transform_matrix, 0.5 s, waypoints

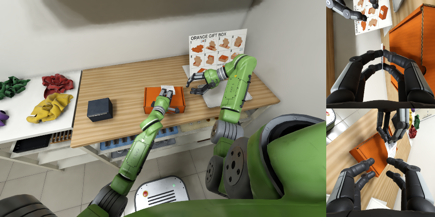R 535 -284 1055, 28 71 -65, 54 44 72, 26, tips 18 -21 147, 18 21 147, -18 21 147, -18 -21 147. L 545 -159 1032, 82 -52 -24, -21 13 -97, 0, tips 19 9 144, 18 -1 141, -18 -1 142, -18 9 144. Base. Head -14 56. Camera 102 -19 1569, 54 -13 -83, -24 -97 0
right matrix: -0.793 0.542 0.280 0.535 0.551 0.439 0.710 -0.284 0.262 0.717 -0.646 1.055; gripper: 0.026; thumb: 0.018 -0.021 0.147; index: 0.018 0.021 0.147; middle: -0.018 0.021 0.147; ring: -0.018 -0.021 0.147
left matrix: -0.533 -0.206 0.821 0.545 -0.846 0.130 -0.517 -0.159 0.000 -0.970 -0.243 1.032; gripper: 0.000; thumb: 0.019 0.009 0.144; index: 0.018 -0.001 0.141; middle: -0.018 -0.001 0.142; ring: -0.018 0.009 0.144
base: 0.000 0.000 0.000
head: -0.246 0.977

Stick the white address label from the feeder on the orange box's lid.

right matrix: -0.844 0.496 0.203 0.573 0.472 0.509 0.720 -0.238 0.253 0.704 -0.664 1.035; gripper: 0.015; thumb: 0.018 -0.015 0.147; index: 0.018 0.015 0.147; middle: -0.018 0.014 0.147; ring: -0.018 -0.015 0.147
left matrix: -0.539 -0.346 0.768 0.542 -0.842 0.219 -0.493 -0.159 0.002 -0.912 -0.410 1.006; thumb: 0.019 -0.007 0.135; index: 0.018 0.024 0.123; middle: -0.018 0.026 0.122; ring: -0.018 -0.017 0.129
